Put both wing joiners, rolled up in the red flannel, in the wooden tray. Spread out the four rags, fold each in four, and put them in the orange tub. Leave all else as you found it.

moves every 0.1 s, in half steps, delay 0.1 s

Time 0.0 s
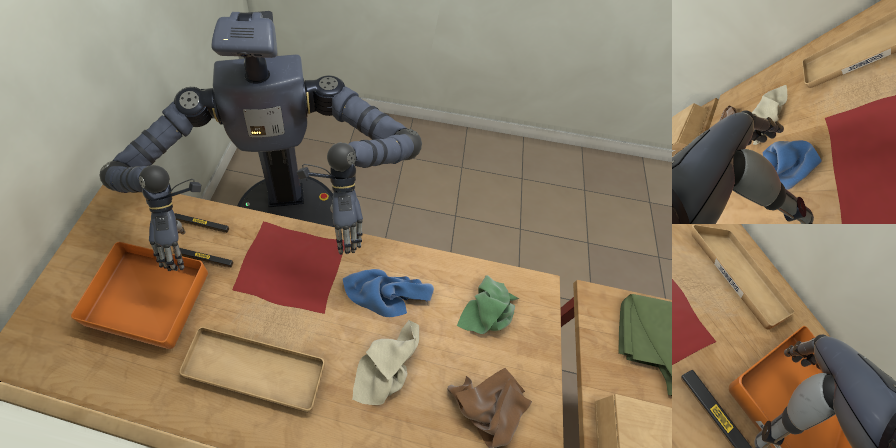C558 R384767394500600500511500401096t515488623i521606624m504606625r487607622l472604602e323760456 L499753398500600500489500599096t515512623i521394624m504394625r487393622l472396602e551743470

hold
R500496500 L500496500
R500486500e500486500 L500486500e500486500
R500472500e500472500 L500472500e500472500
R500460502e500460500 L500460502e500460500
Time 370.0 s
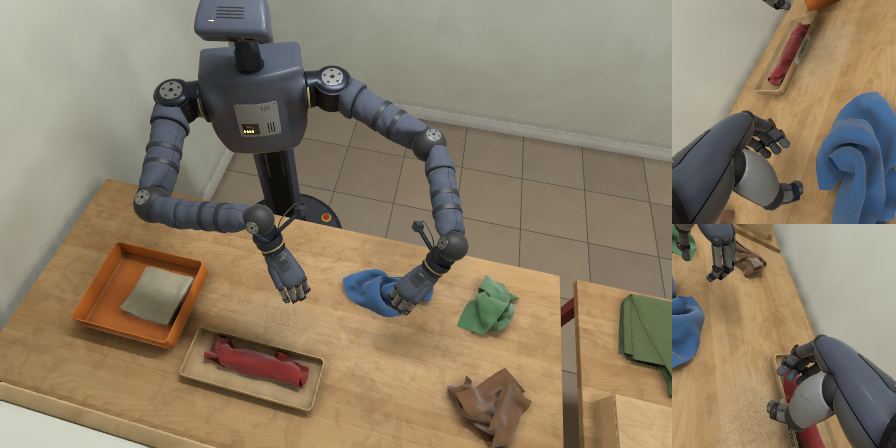C558 R471754359500600500558500418032t515523624i521570625m504570625r488571622l473573609e380721401 L543773358500600500584500554044t515483625i521423625m504424625r488423622l472421609e561719446

L490534501500530500500
L490528501500526500500
L494522501500520498500
L496516500500514498500
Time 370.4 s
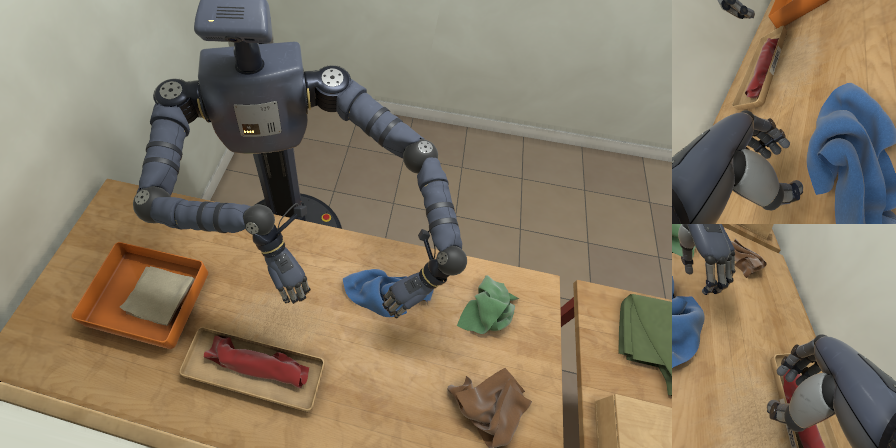C558 R471754358500600500558500418032t515523624i521570625m504570625r488571622l473573609e380721401 L541780358499600500594501533044t515483625i521423625m504424625r488423622l472421609e554723439

L498510500500508500500
hold
hold
hold
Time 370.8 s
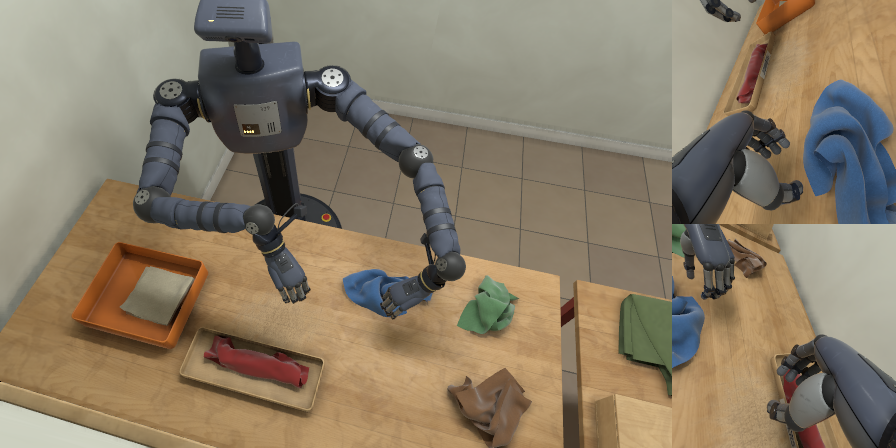C558 R471754359500600500558500418032t515523624i521570625m504570625r488571622l473573609e380721401 L540783358500600500596500526044t515483625i521423625m504424625r488423622l472421609e552724437

L498504500
L498510500
L498518500
L500520500
L498522500
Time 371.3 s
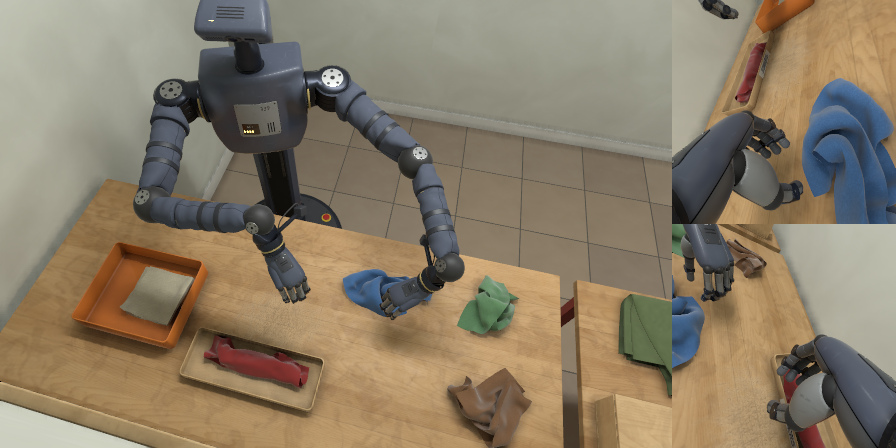C558 R471754359500600500558500418032t515523624i521570625m504570625r488571622l473573609e380721401 L540785358500600500596500526044t515483625i521423625m504424625r488423622l472421609e551725437

L498522500500500498500
L498524500
L498524502
L498524500
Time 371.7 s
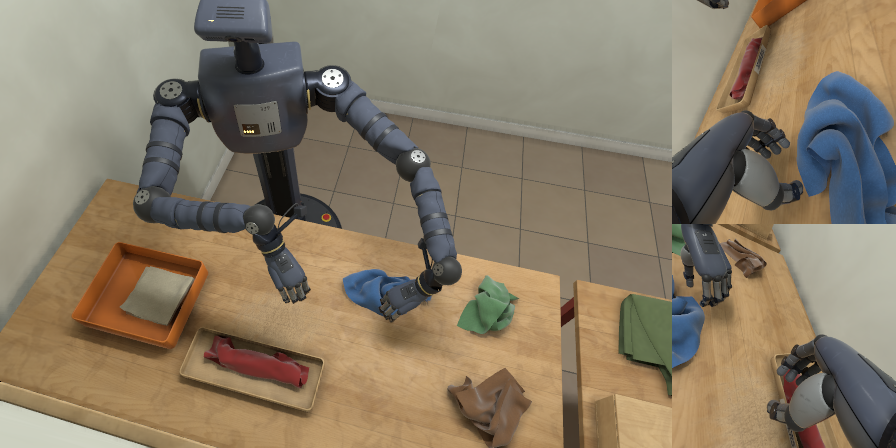C558 R471754359500600500558500418032t515523624i521570625m504570625r488571622l473573609e380721401 L540790358501600500596499526044t515483625i521423625m504424625r488423622l472421609e550728436

L498524500
L500524500
L500524500
L500520500
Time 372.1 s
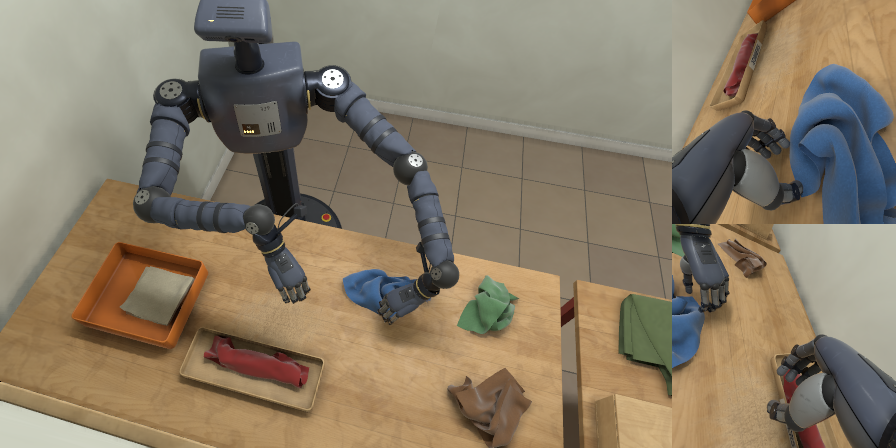C558 R471754359500600500558500418032t515523624i521570625m504570625r488571622l473573609e380721401 L540795358501600500597499526044t515483625i521423625m504424625r488423622l472421609e548730435

L500518500
L500514500
L498510500
L500506500
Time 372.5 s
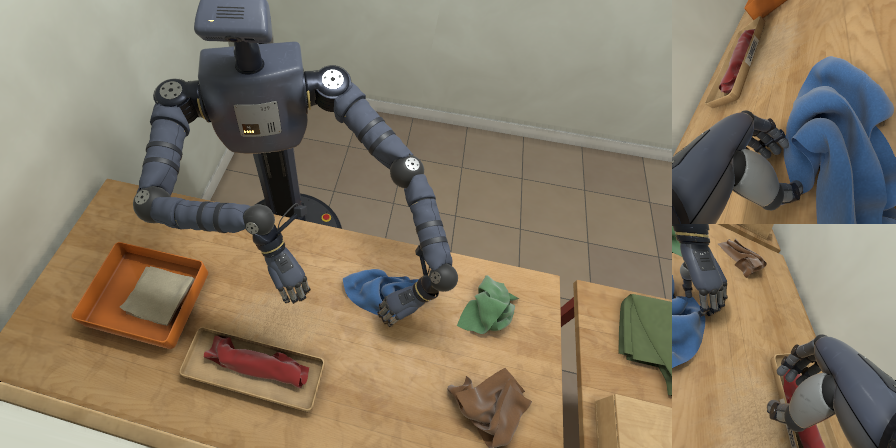C558 R471754359500600500558500418032t515523624i521570625m504570625r488571622l473573609e380721401 L540799358500600500596500526044t515483625i521423625m504424625r488423622l472421609e546732434

hold
hold
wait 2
L500502500
hold
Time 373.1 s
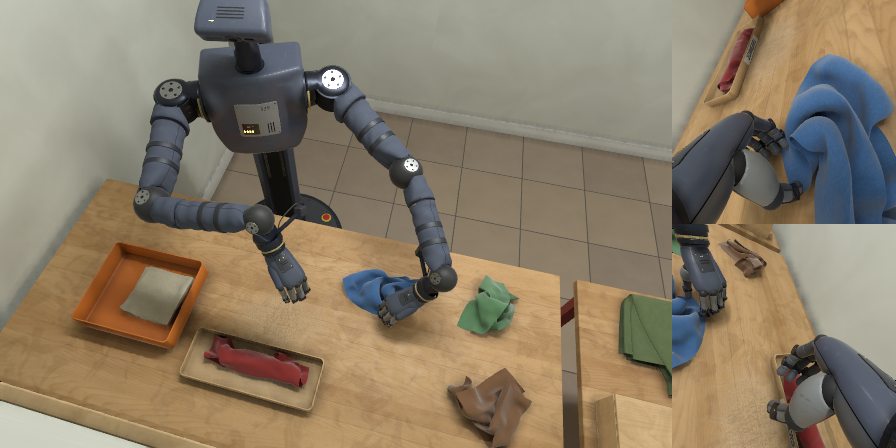C558 R471754359500600500558500418032t515523624i521570625m504570625r488571622l473573609e380721401 L540800358501600500596499526044t515483625i521423625m504424625r488423622l472421609e546733434

L498504500
hold
L500502502
L500502502
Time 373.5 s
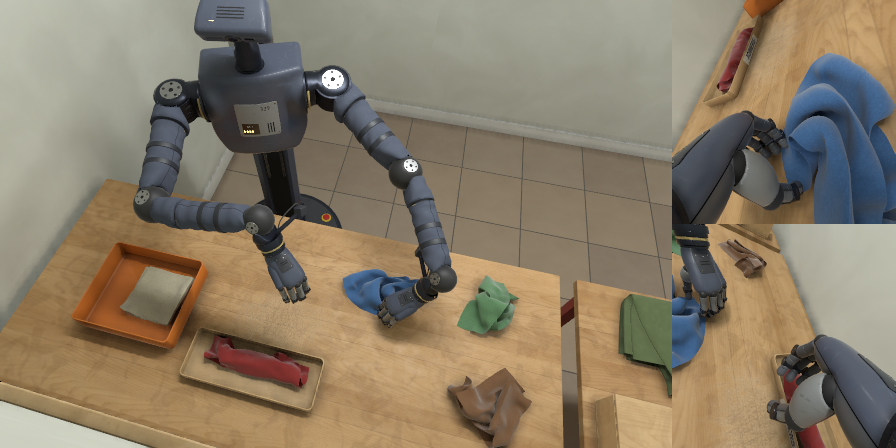C558 R471754359500600500558500418032t515523624i521570625m504570625r488571622l473573609e380721401 L539801358501600500596499526044t515483625i521424625m504424625r488423622l472421609e545733434

L500504500
hold
Lt500499500i500500501
hold
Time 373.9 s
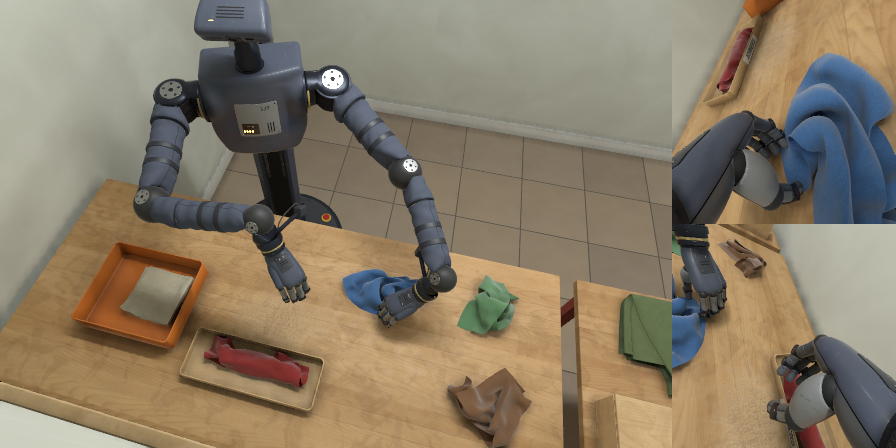C558 R470754359501600500558500418032t515523624i521570625m504570625r488571622l473573609e380721401 L539801358501600500596500526044t515483624i521424625m504424625r488423622l472421609e545733434

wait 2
Lt500495500i500506500m500505500r500505500l500504500
L498506500
L498506500t500495500i500506500m500505500r500505500l500504500
L500506500t500495500i500507500m500505500r500505500l500504500
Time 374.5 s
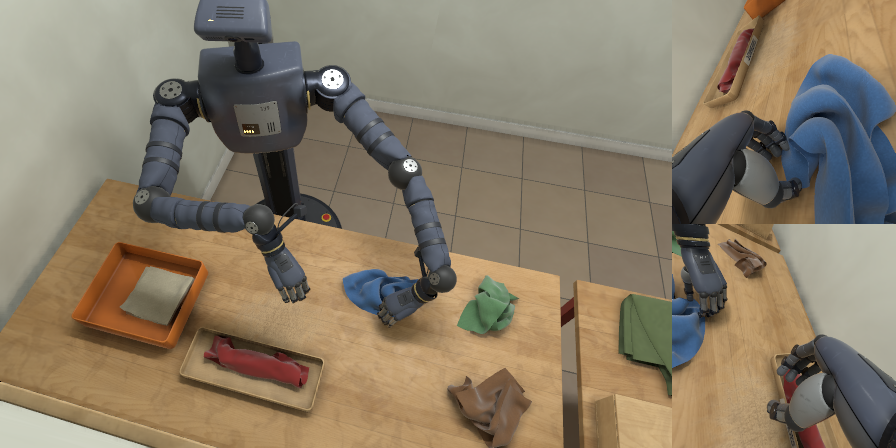C558 R470754359501600500558500418032t515523624i521570625m504570625r488571622l473573609e380721401 L539801358500600500597500526036t515479625i521428626m504428625r488427622l472425609e545733434

L500506500i500507500m500505500r500505500l500504500
L498508500t500495500i500507500m500505500r500505500l500505500
L498506500t500495500i500507500m500505500r500505500l500505500
Lt500495500i500507500m500505500r500505500l500505500
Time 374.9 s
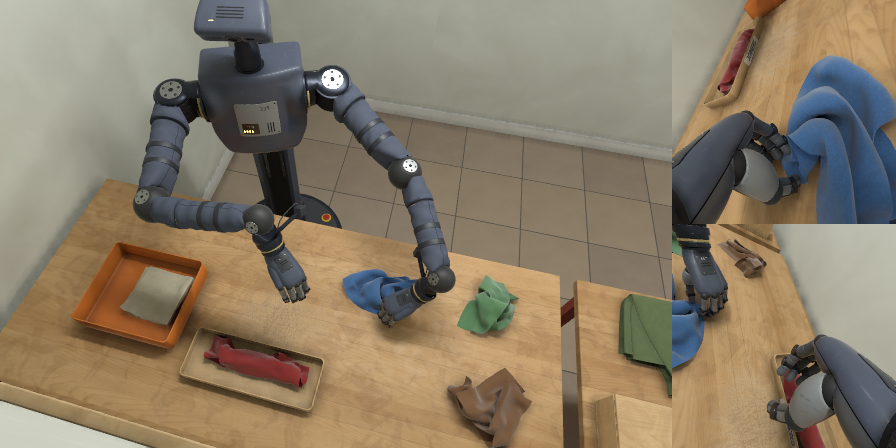C558 R470754359501600500558500418032t515523624i521570625m504570625r488571622l473573609e380721401 L538801358500600500597500526024t515474625i521435626m504434625r488433622l472430609e545733434

L500508500t500495500i500507500m500505500r500505500l500506500
L500508500t500495500i500508500m500505500r500505500l500506500
L500506500t500495500i500508499m500505500r500505500l500506500
L500506500t500495500i500508499m500506500r500505500l500506500
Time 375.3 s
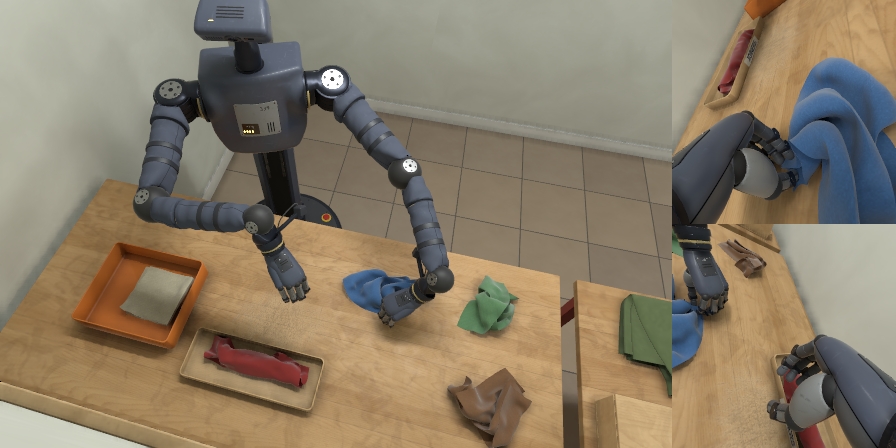C558 R470754359501600500558500418032t515523624i521570625m504570625r488571622l473573609e380721401 L537801358500600500597500526011t515468625i521443626m504441626r488440622l472437609e545733434

L500506500t500494500i500507499m500506500r500506500l500506500
L500506500t500494500i500506499m500506500r500506500l501506500
L498506500t500493499m500506499r500506500l501506500
L496506500t500492499m500506499r500506500l500506500
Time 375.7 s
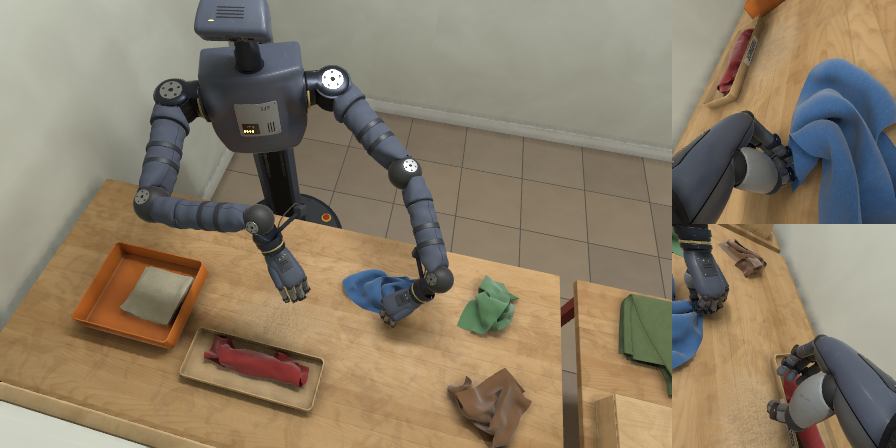C558 R471754359501600500558500418032t515523624i521570625m504570625r488571622l473573609e380721400 L537801358500600500596500526001t515464626i521449626m504448626r488447622l472445610e545733434

Lt500492499i500503499m500503500r500506500l500505500
L498506500t501489497i499506498m500501500
Lt502483495i499509497m500502499
Lt502480493i498512496m501504498
hold
